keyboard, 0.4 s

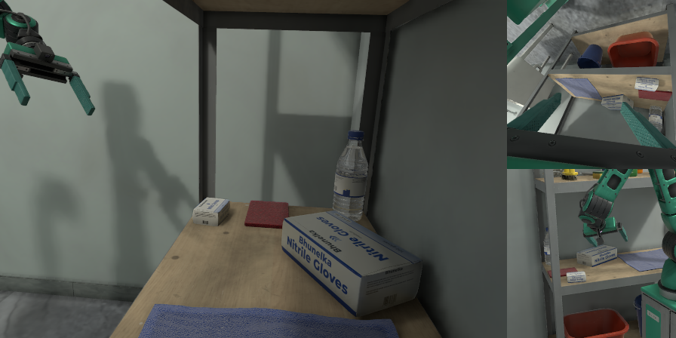R -427 63 755, 59 59 -55, 56 20 81, 128. Camera 347, 1 25 97, 100 -4 0

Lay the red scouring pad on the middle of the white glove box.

> d35 r3 w4 i12 l4
